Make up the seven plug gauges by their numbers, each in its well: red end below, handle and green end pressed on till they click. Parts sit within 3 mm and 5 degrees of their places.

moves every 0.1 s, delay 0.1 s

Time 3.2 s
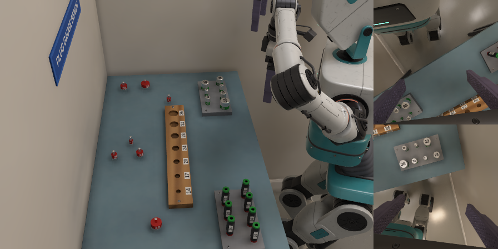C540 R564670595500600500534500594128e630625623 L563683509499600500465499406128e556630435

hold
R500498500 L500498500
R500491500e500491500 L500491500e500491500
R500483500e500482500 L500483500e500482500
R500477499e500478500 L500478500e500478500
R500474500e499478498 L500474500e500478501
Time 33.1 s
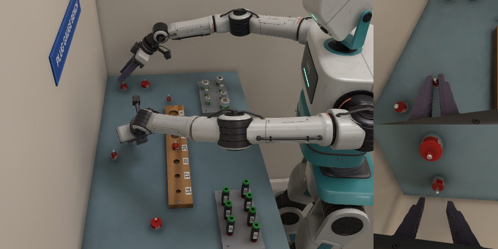C540 R431732601436576506491500400045e548669594 L449739515473577558591500542012e526664437

L527488463
L531491460
L531493459
L531495458
L531497458
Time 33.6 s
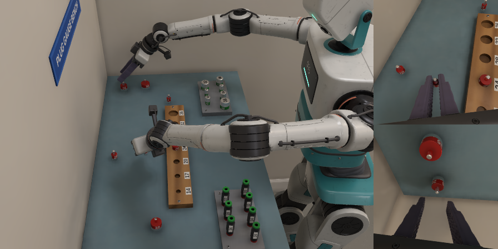C540 R431732601436576506491500400045e548668594 L464733494473576558591500542012e530648412

L531499458
L531500458e527500454
L531501459e531509452
L530502460e534515454
L526503464e533518461
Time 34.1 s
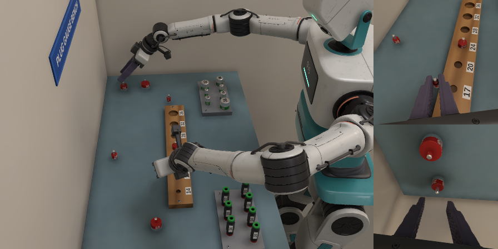C540 R431732601436576506491500400045e548669594 L481733471473576558591500542012e544645387

L521504471e529518470
L514503480e521515480
L508503488
L504502495
hold
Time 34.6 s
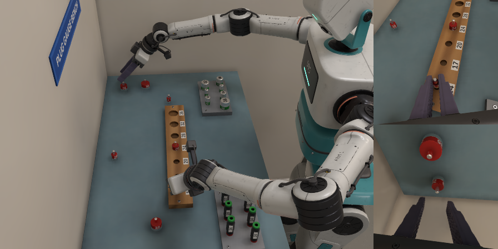C540 R431732601436576506491500400045e548668594 L490735458473577558591500542012e558653372

hold
hold
R501508500 L499503500
R501517500 L499507501
R500522500 L499507501
R500520500 L499506500
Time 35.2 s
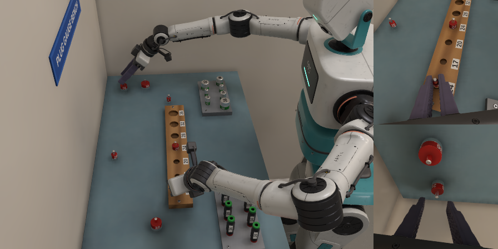C540 R431735601436577506491500400045e548670593 L490736459473577558591500542012e557653372

R500515501 L500505500
R500509500500500500470 L500504500
R500505499 L500504500
L500504500
L500504500
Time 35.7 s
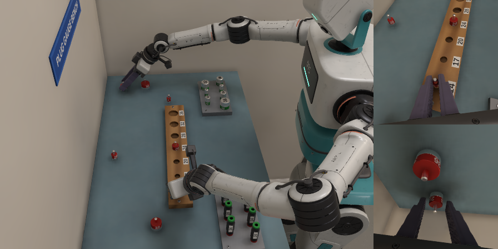C540 R431743601436577506491500400031e547674590 L489739459473577558591500542012e557654372

L500504500
hold
hold
L501501499500500500513
hold
L500501500
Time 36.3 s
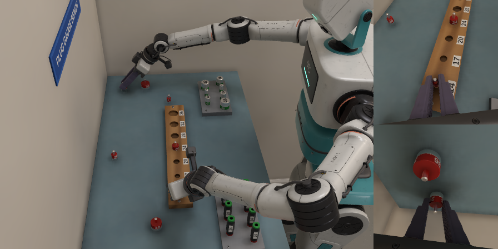C540 R431743601436577506491500400027e547674590 L489740459473576558591500542012e556655373

L500501500
hold
hold
L500499500
R500496500 L500495500
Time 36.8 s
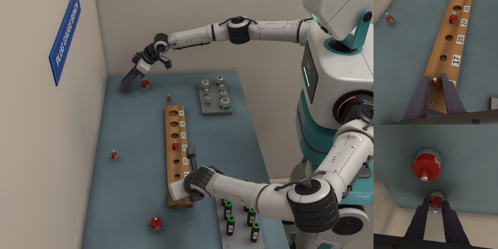C540 R431743601436577506491500400027e547674590 L489741459473577558591500542025e556655373

R501492499 L500489500
R505488493 L500482500
R511486484 L499478499500499500525
R520486472 L494480489496496498500e504494498
R527487463e514477525 L488485476492494496500
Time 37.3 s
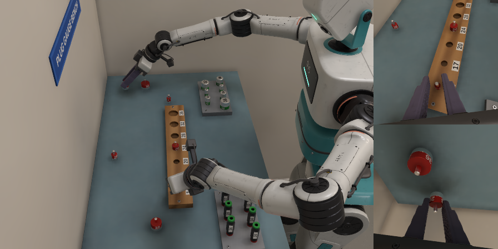C540 R434737596436576506491501400027e550670596 L489732458473577557590500543025e558653371

R530490459 L483491467490492494500
R530492457 L481498463490491493500
R530494456 L480503463490491493500
R530496456 L481506464490491494500
R529497456 L484507469491492495500
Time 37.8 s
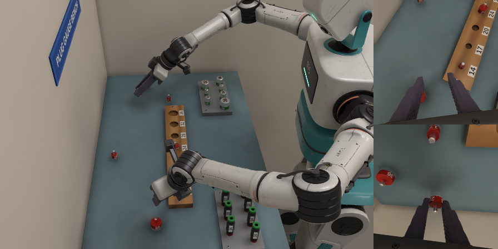C540 R451733573436576506491500400027e556661606 L479730439475589538582499557050e557649373

R529498456 L488507475493494495500
R530499456 L492506483495496497500
R530500457e493498492 L495504490497498498500
R530501457e491498489 L498502495
R530502457e488501484
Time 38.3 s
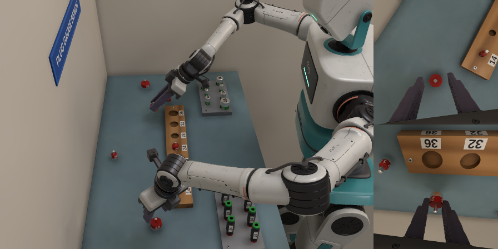C540 R467732549436576506491500400027e555661604 L474733429479594527577499564050e552648377

R530503457e487503482
R529504458e486504479
R525505464e487504479
R520504471
R514503480
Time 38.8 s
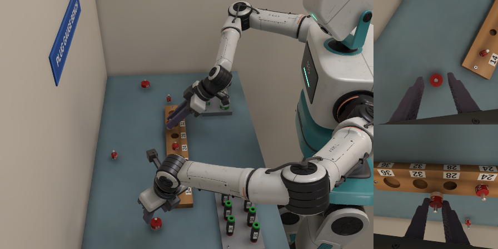C540 R483734527436577506491500400027e547662593 L474733428479594527577500564050e552648377

R508502488
R504501494
hold
hold
hold
R499503500 L499508501
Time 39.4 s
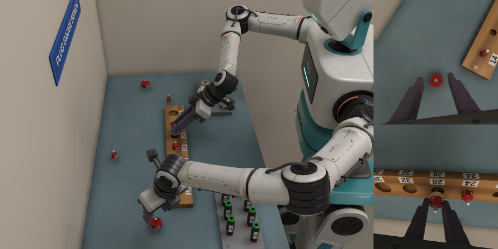C540 R486735522436577506491500400027e545664589 L474733428478594527577500564050e552648377

R499507500 L498516501
R499507500500499500500 L499520501
R499505500 L500520500
R500504500 L500516500
R500504500 L500510500500499501470
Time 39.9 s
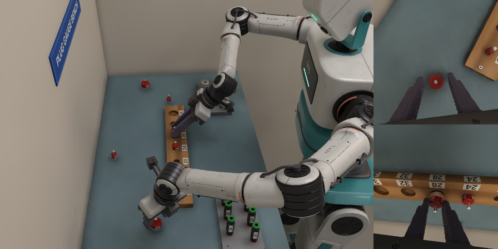C540 R485738522436577505492500400027e545665589 L473741429479594527577500564050e550651378

R500504500 L500504500
R501504500 L500501500500500500500
R501504500 L500500500
R500504500
hold
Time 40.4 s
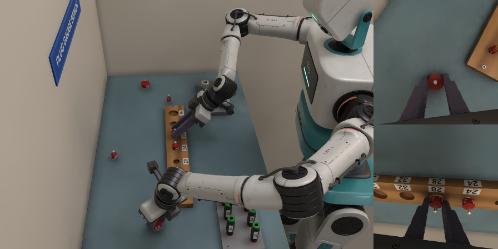C540 R485740522436577505492500400027e545667588 L473744429478594527577500564031e550652378

hold
R500501500500500500512
hold
hold
hold
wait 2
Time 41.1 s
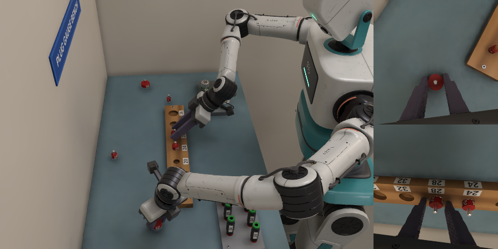C540 R485741522436577506492500400039e545667588 L473744429478594527577500564031e550652378

R500499500 L500499500
R500495500 L500496500
R500489500 L500492502
R500482500 L501488509
R501477502500500500515 L502485519
R506474511500499499500e507482515 L503482532
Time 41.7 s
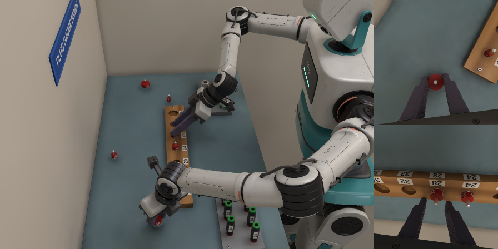C540 R485735522436577505492500400039e545665589 L474740431478594527577500564031e550651378

R510474523500498498500e515479526 L504480542e494491508
R504477534500497497500 L505481547e486487519
R496483542500496496500 L505484548e484482525
R488488546500496496500 L504484549e484485526
R483493546500496497500 L505486549e484488527
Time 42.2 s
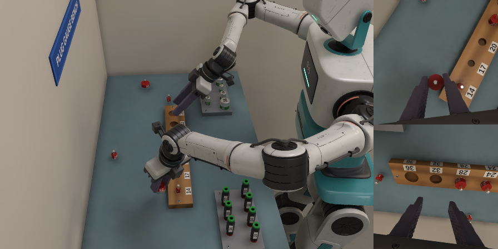C540 R486723539440580502497500400054e555656604 L476730456478594526577500564031e544643387

R480497544500496497500 L505488549e484489530
R478500544500496497500 L505489550e485490532
R476503544500496497500 L505490550e486491534
R476504544500496497500 L505491550e487493536
R476506543501496497500 L505493550e488495538
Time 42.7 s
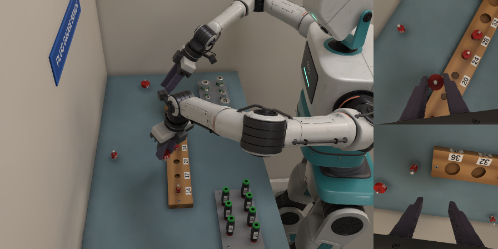C540 R474722564445583497505500400054e567655615 L479724484478594526577500564031e535637405

R476507543501496497500 L505495550e489497541
R476508543501496497500 L505497550
R476510542501496498500 L505499551
R477512542501497498500 L505502551
R478512541501497498500 L505506550
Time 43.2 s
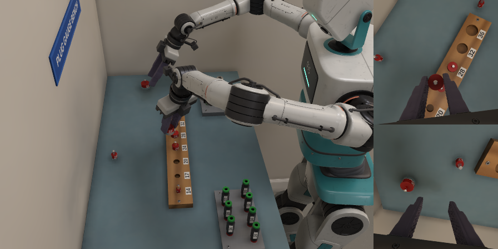C540 R461727588450586493512500401054e566657615 L482723512478594526577500564031e530636428

R482511536501497498500 L505511548
R487510529501497498500 L504516544
R491507520501498499500 L503519536
R495505512 L503520526
R498502505 L501517515
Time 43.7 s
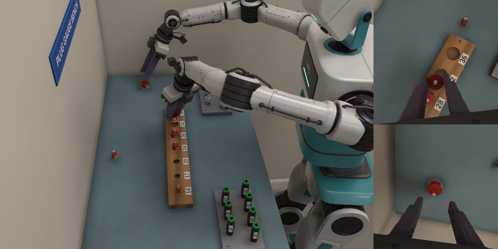C540 R453732604454588491517499402054e560663609 L485731536478594526577500564031e529645451

L500511507
L500505502
hold
hold
R500507501 L500503500
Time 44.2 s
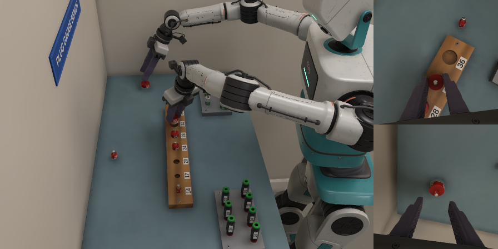C540 R453733604453588492517500401054e559663609 L485736539478594527577500564031e530649456

R500515502500500499500 L500506501
R500520501 L500507501
R500520500 L500506501
R501516500 L501504500
R500510500500500500470 L501503500
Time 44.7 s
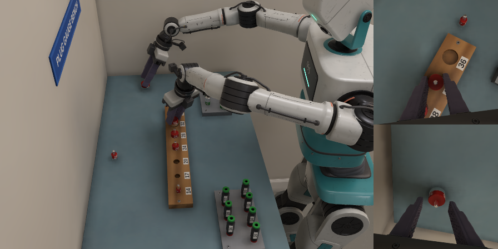C540 R453741605454589492517500401054e558667607 L485739539478594527577500564031e530651457

R500505500 L500504500
L500504500
L500503500
L501503500
L500502500
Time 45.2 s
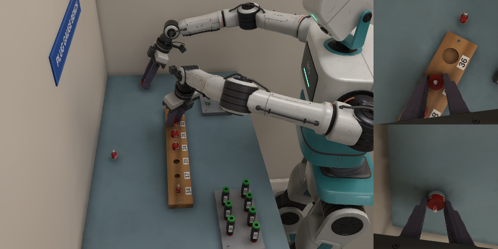C540 R453743605454589492517500401035e558669606 L485741539478594527577500564031e530652457

hold
hold
L500501500500500500512
hold
hold
L500500500
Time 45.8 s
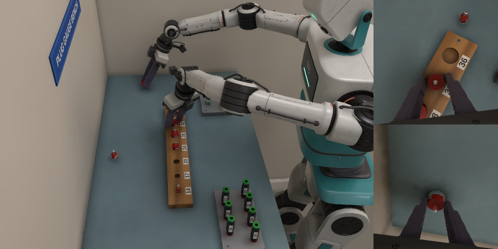C540 R453743605454589492517500401035e558669606 L485741539478594527577500564043e530652457

R500499500 L500499500
R500495500 L500494500
R501491498500499501500 L500489500
R505487491500495501500 L501483500
R511484482500491500500 L499478498500500500495e502483497
R517481472500487500500 L488475490502498502500e499483490
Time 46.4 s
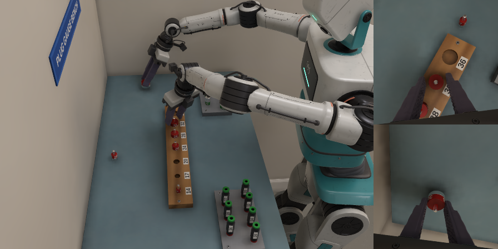C540 R454740603454588490520500402035e559667608 L485737539478594527577500564043e530650456

R522481463500484500500 L476476482504496503500
R525483458500482499500 L467484474505495504500
R526485457499481499500 L462492469506494505500
R526489456499481500500e508495507 L459498467506494506500
R527493456499481500500e506496505 L459502467505494506500
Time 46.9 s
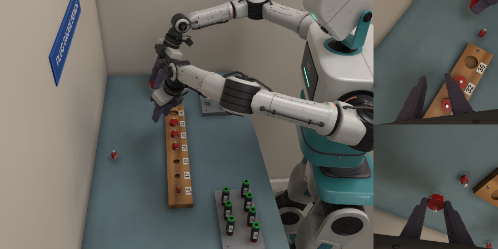C540 R466731583459589478549500413035e566662615 L471727528470590531572500570038e528644445

R528499456500481500500e503497503 L459505467505494506500
R527504458500482499500 L459506467505494506500
R523508462499484499500 L459507467505494506500
R519512469499486500500 L460506468505494507500
R513511479499490500500 L466507472504495506500
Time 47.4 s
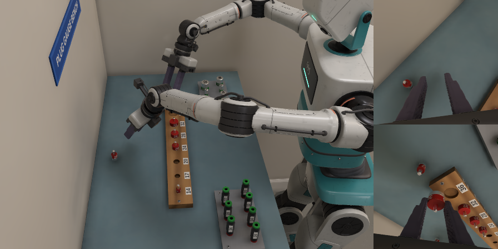C540 R480731560469589465575500434035e568662616 L448729510456582536563499577038e527651433

R508507489500494500500 L472505477503496505500
R504503495 L480503485502497503500
L488502491501498502500
L495501496
hold
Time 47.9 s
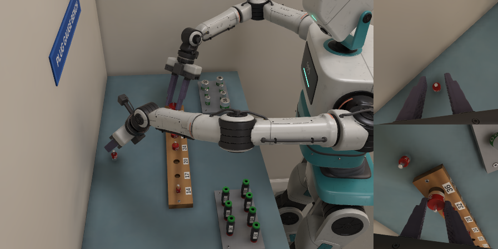C540 R485735553473588462582500443035e567663616 L434732499448577537558500581038e526658430

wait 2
L500500500
R500500500 L500501500
R499503500 L500508501
R499506500 L500515502
R499507500 L500520502
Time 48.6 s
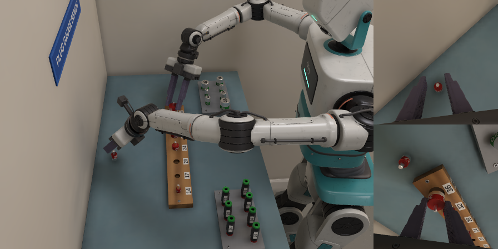C540 R484736554473588462582500442035e567664616 L434733499448577537558500582038e526659430

R500505500 L500520501
R500504500 L500515500
R500503500 L500510500500500501471
R500504500
R500506500 L500502500
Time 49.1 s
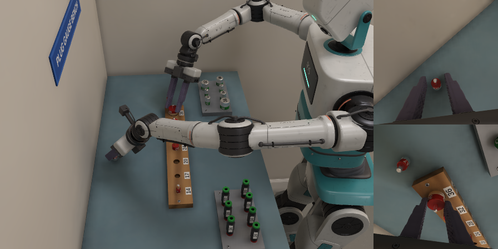C540 R484738554473588462582500442035e567665615 L434742500447576537558500582038e526665432

R500508500
R501509500
R500507502500500499500
hold
hold
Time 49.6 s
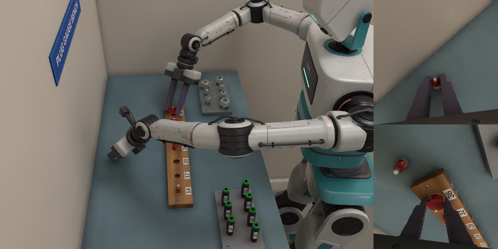C540 R484741553473588461582500443035e567666615 L434742500447576537558500582019e526665432

hold
hold
R500501502501500500512
hold
hold
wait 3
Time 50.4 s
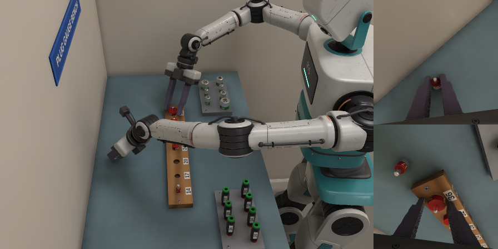C540 R484741554473588462582500443047e567666615 L434742500447576537558500582019e526665432

R500497499 L500498500
R500492499 L500495500
R500486500 L506491500500501500500
R501480500 L518491500500502500500
R499479507501498499488 L532491499500504500500e502470478
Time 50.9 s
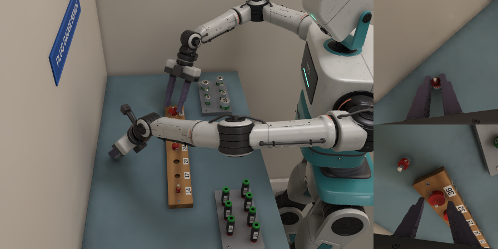C540 R484736554473588462582500443047e567665615 L436740500447576537559501581019e526663431

R497484520503493498500 L545491497500507499500e505469470
R494492531504490497500 L553491494500508498500e509479460
R492500537505488497500 L556491492501508499500e512489455
R493503536506488497500 L555490490501508500500e514490458
R495505531505490498500 L555493488500508499500
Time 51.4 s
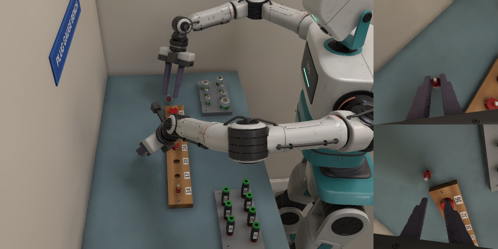C540 R481731568483592464590500457035e565662614 L462735496453576544568500573019e530650412

R496504522504493499500 L551497489500507499500
R498503514503496499500 L544501491500507499500
R498502508 L533503493500505499500
L521502496500503500500e506500490
L512501498500502500500e503499496
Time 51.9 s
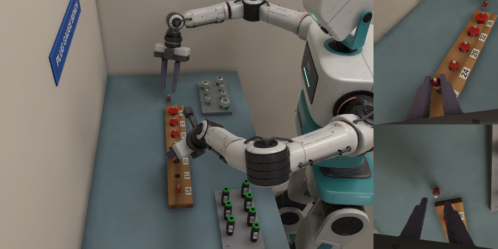C540 R480733577488594467594500465035e562662611 L486734491458576549576500565019e537649395

hold
L501501500
hold
hold
R500507500 L499503501
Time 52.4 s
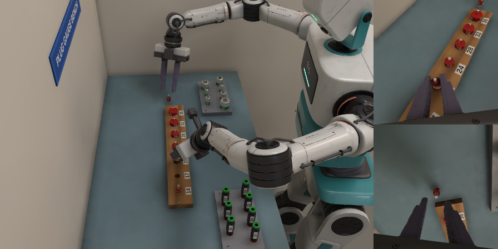C540 R480733577488594468594500465035e562663611 L488735491459576550577500564019e538649394

R499516500 L498507501
R499521500 L499507501
R500520500 L499505500
R500515500 L500505500
R501510500500500500473 L500504500
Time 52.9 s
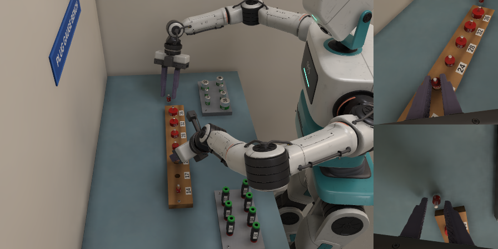C540 R480741577488594468594500465035e561666610 L487738491459576550577500564019e537651394

R500505500 L501505500
L500507500
L500505500
L501503500
hold
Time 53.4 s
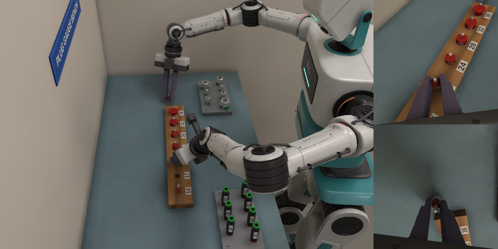C540 R480743577488594468594500465016e561667610 L487740491459576550577500564019e537653394

hold
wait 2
L500502500499500500512
hold
L500502500500500499500
hold
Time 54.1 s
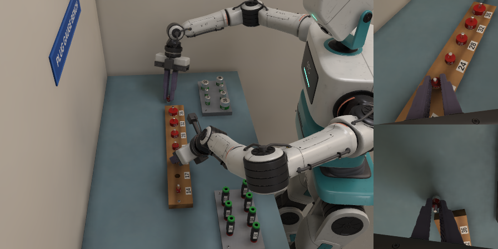C540 R480743577488594468594500465015e561667610 L487740491458576549577501564019e537654394

hold
hold
R500498500 L500497500
R500494500 L500492500
R500489495500499500500 L500486500
R499483488 L500480500e503483499
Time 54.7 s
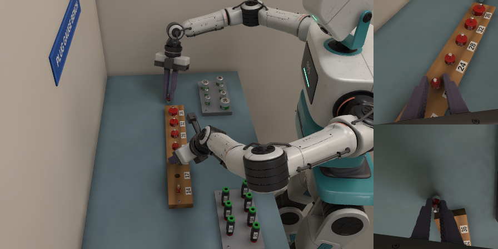C540 R480742577488594468594500465015e561667610 L487739491459577549577500564031e537653394

R497480476500498500500 L506477494498501498504e506479496
R494479463500497500500 L516478483494502495500e511479490
R491482453500496500500 L524480473490504493500e515478487
R491487449500496500500 L529481468488505491500e518476486
R491491448500497500500 L533481465487505490500
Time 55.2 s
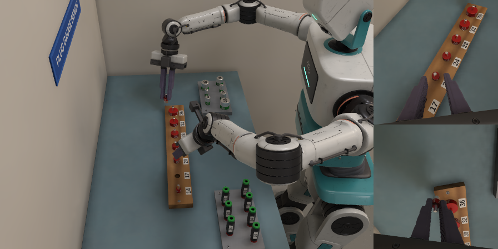C540 R477732561490594467595500470015e555662605 L493727484465583544579501562035e542642390

R492494448500497500500 L535483464487505489500
R493497447500496501500 L535485463487505490500
R494499446500496501500e482497468 L534486462486505490500
R496500446500497500500e484497466 L534487461485504490500
R498501446499497500500e486499466 L534490461486504491500
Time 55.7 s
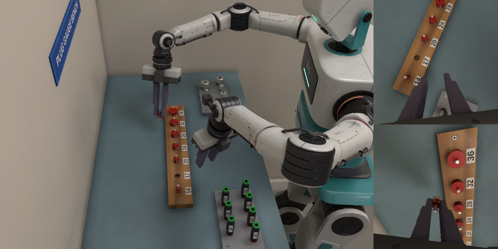C540 R473730532492594467597500477015e545661588 L512718464485596524584500554035e553633382

R502503446499496500500 L532494463487504492500
R505504447500496501500 L527497468489504493500
R508505448500497501500 L520500477491503495500
R511506449500497500500 L513501485494501497500e501504497
R516506450500496500500 L506501491496500498500e499506497
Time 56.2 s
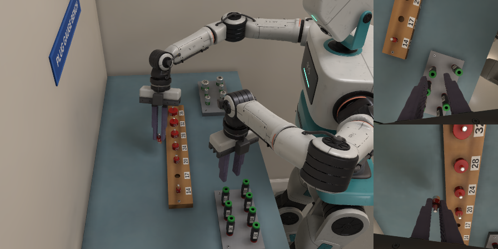C540 R474731502495594467599500483015e538662569 L528715446498600503588500548035e560632377

R522506451500496500500
R524506457499497500500
R524505466499497500500
R520504476
R514502485500499500500
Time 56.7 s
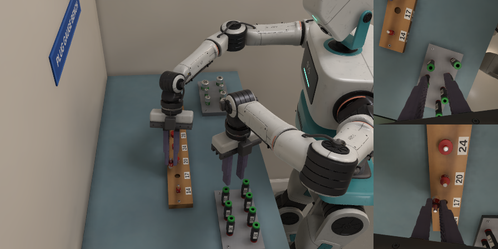C540 R486735477497594466599500490015e537663556 L529715444500600500588500548035e560633376

R508501493500499500500
hold
hold
hold
R500500500 L501500500
hold
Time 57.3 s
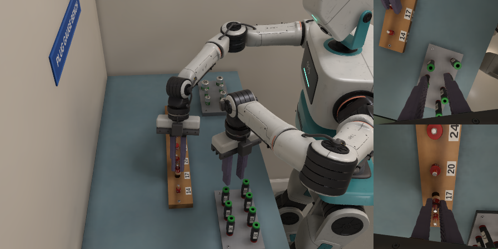C540 R490735473497594466600500491015e537663555 L529715444500600500588500548035e560633376

R499504500 L500500500
R498507500
R499507500
R500506500
R500505500
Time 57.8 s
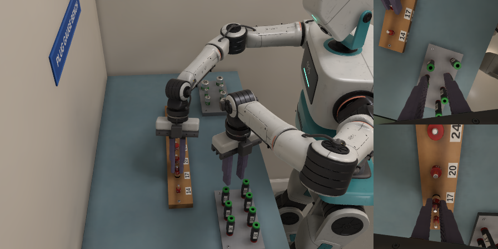C540 R489738473497594466600499491015e537664554 L529715444500600500588500548035e560633376

R500504500
R500504500
R500504500
R500504500
R500503500
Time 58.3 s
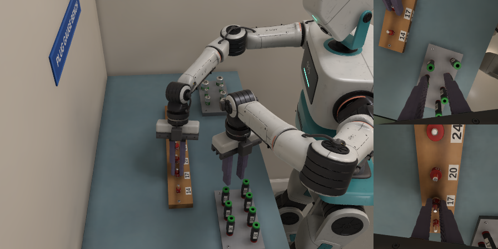C540 R489740473497594466600500491015e537665554 L529715444500600500588500548035e560633376

R500502500
hold
R500502500500501500500
hold
hold
